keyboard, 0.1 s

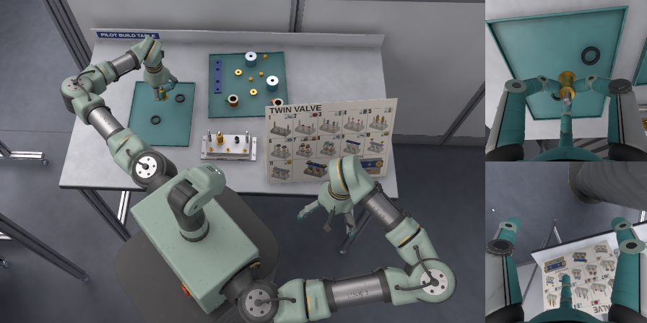R 217 1146 427, 0 100 0, -64 0 77, 142, tips 0 -82 147, 71 41 147, -71 41 147. L -328 1357 982, 0 100 0, 92 0 39, 18, tips 0 20 132, 14 -8 132, -14 -7 131. Base. Camera 1436, -2 89 45, 100 2 0

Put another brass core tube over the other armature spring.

L> d20 r3 s10 q3 x15
